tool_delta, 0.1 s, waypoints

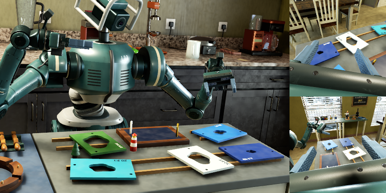R -171 187 1354, 98 7 19, 20 -18 -96, 110. L 318 341 1532, -1 29 -96, -97 25 9, 88. Base. Camera 537, 2 25 97, 100 -8 0

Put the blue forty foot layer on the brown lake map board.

L473497552489463526491 B501500500
